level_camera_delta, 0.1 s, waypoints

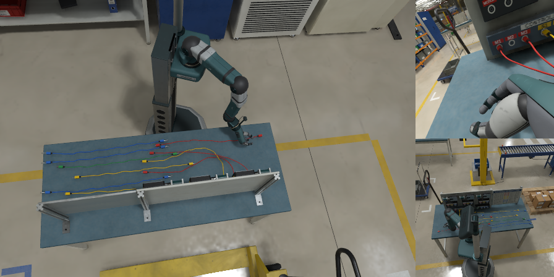R 499 1853 744, 85 53 2, -12 23 -97, 9, tips 15 30 125, 15 64 126, 6 43 74. Base. Camera 2802, 10 92 37, 99 -11 0

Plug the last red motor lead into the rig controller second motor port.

R516512550471474508501t500500500i500500500m500500499 B500500500
